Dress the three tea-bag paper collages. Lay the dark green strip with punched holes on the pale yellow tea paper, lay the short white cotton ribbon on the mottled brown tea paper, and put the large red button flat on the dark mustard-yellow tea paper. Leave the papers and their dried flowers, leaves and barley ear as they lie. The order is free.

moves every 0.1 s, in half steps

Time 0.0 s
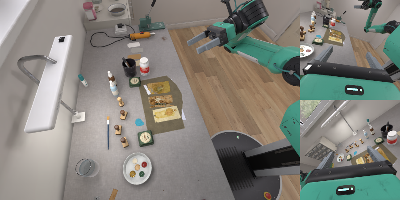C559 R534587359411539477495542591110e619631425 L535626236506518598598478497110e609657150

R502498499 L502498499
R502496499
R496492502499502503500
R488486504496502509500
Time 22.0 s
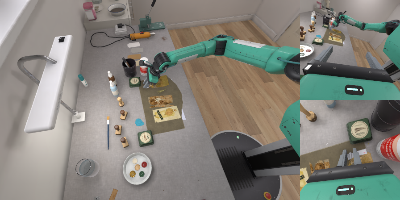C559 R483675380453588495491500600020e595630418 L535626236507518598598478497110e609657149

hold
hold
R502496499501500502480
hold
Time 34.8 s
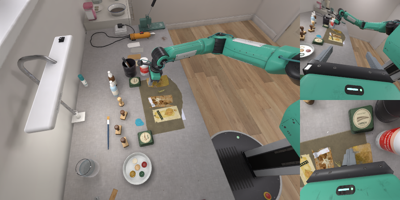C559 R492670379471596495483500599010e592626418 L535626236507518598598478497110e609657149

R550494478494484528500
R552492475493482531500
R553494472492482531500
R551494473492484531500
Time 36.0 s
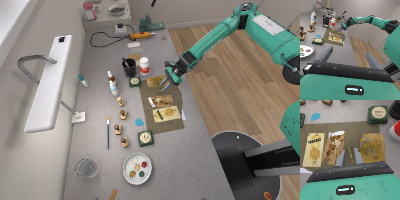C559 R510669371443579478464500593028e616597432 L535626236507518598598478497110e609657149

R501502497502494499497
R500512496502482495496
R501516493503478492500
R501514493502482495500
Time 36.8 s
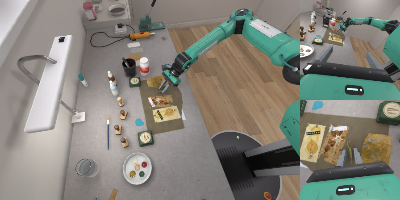C559 R510674370451582471449500586024e615603431 L535626236506518598598478497110e609657149

R502502499
hold
hold
R502498499500500500497
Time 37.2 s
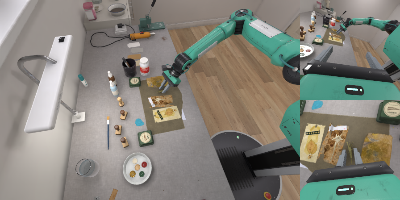C559 R510675370451582471450501586024e615604431 L535626236506518598598478497110e609657149

R502498499500500500496
hold
R502496499501500502497
hold
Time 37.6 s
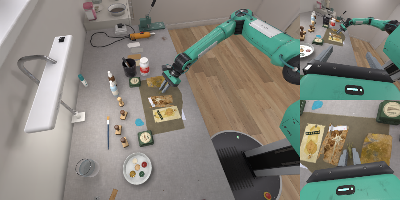C559 R510675370450582471450500586017e615604431 L535626236506518598598478497110e609657149

R504498498500500500497
hold
R502498499502500499497
hold
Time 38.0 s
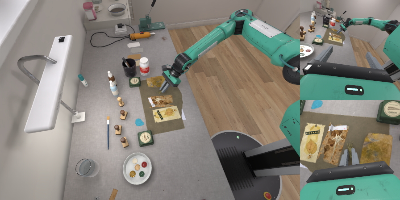C559 R510675370451582471450500586011e615604431 L535626236506518598598478497110e609657149

R502496499500500500497
hold
R502498499500500500497
hold
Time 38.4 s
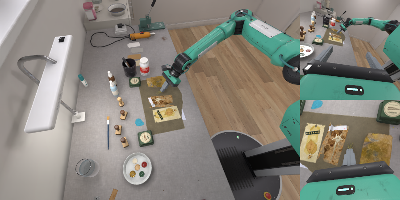C559 R510675370451582471449500586000e615604431 L535626236506518598598478497110e609657149

hold
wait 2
R502496499501500502526
hold
R504498498500500500500
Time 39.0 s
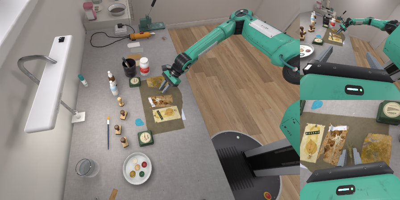C559 R510675370450582471450500586026e615604431 L535626236506518598598478497110e609657149

hold
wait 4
R502498499
R501500497
hold
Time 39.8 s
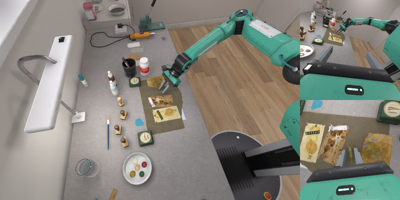C559 R510675370451582471449500586026e615604431 L535626236506518598598478497110e609657149

R502500499
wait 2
R502498499
R502500499
hold
R502498499
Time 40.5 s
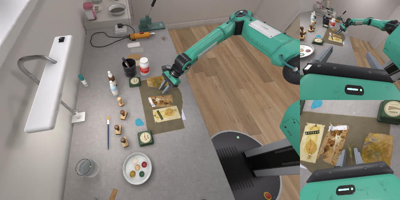C559 R510676370451582471450500586026e615605431 L535626236506518598598478497110e609657149

hold
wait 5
R502496499500500500497
R502496499500500500496
R502498499500500500509
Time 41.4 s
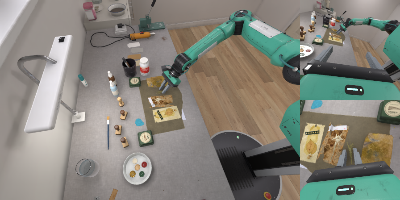C559 R510675370451582471449500586022e615605431 L535626236506518598598478497110e609657149

R502498499500500500497
R502498499500500500497
hold
R502496499501500502497
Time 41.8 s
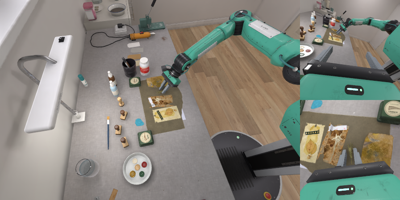C559 R510676370451582471449500586021e615605431 L535626236506518598598478497110e609657149

hold
R502498499500500500497
hold
R502498499500500500497
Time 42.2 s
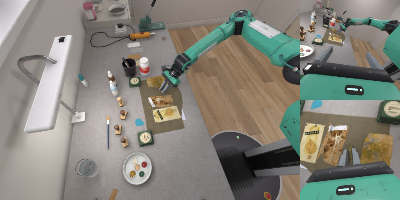C559 R510676370451582471449500586013e615605431 L535626236506518598598478497110e609657149

hold
R504496498500500500497
hold
R502498499500500500497
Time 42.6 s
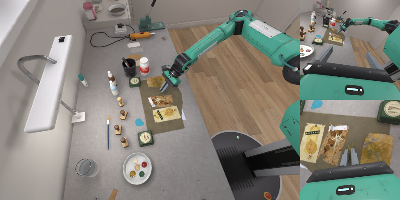C559 R510675370451582471449500586009e615605431 L535626236506518598598478497110e609657149

hold
hold
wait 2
R503486501
R502476504
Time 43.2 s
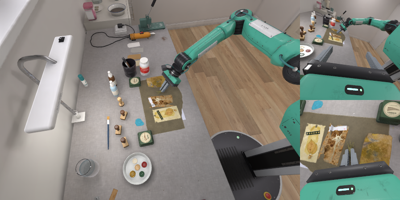C559 R510675370451582471449500586006e615604431 L535626236506518598598478497110e609657149

R499476516501498502500
R495484530500496500500
R495492541500494500500
R495496546500494500500
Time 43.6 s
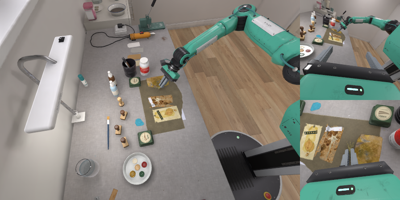C559 R509672378452582469447500585006e616599432 L535626236506518598598478497110e609657149

R494498548500494500500
R494498544500494500500
R497502533501494502500
R500506521
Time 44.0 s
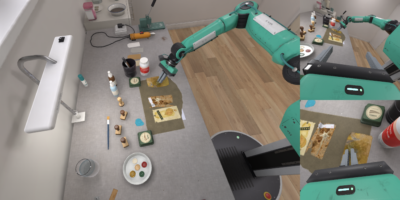C559 R507672386453582467443500582006e617596432 L535626236506518598598478497110e609657149

R500510509
R501512502
R504508498
R504504498
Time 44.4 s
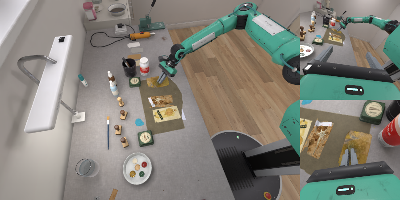C559 R507675387453582467443500582006e617597432 L535626236506518598598478497110e609657149

hold
hold
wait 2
R502496499500500500521
hold
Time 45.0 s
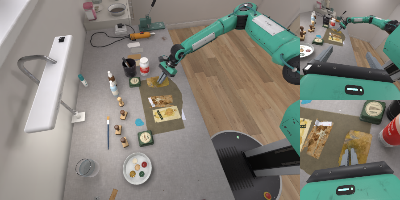C559 R507675387453582467443500582016e617597432 L535626236506518598598478497110e609657149

hold
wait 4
R502498499
R502500499
R502500499
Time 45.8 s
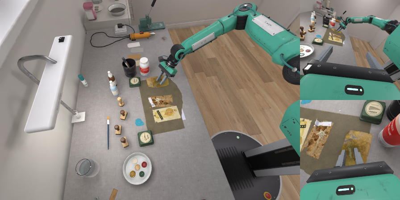C559 R507675387453582467443500582027e616598432 L535626236506518598598478497110e609657149

R503500494
R504500486500502500500
R504500482500504500500
R505502479
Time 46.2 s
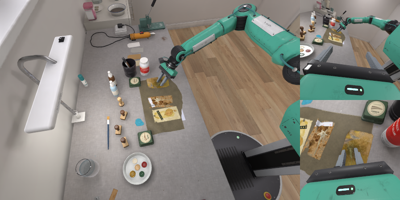C559 R507676385452582468444500583027e616598432 L535626236506518598598478497110e609657149

R505502479500504500500
R507502478
R505502479500502500500
R505500479500504500500
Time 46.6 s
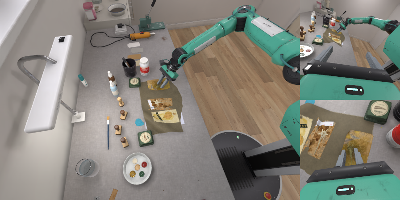C559 R508676380451582469446500584027e616600432 L535626236506518598598478497110e609657149

R505500479
R505500479502504499500
R505500479
R505500479500502500500
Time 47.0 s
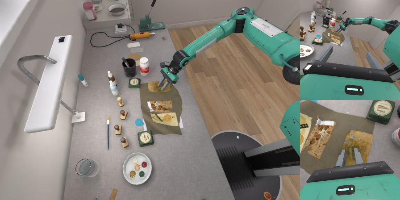C559 R508676376451582471449500586027e615602432 L535626236506518598598478497110e609657149

R505500484500502500500
hold
R503500496
hold
hold
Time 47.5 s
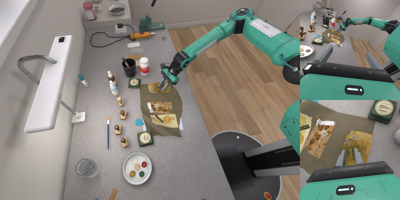C559 R509676374450582471449500586027e615603432 L535626236506518598598478497110e609657149

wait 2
R500500504
R499500512500498500500
R499500516500496500500
R500500518500496500500
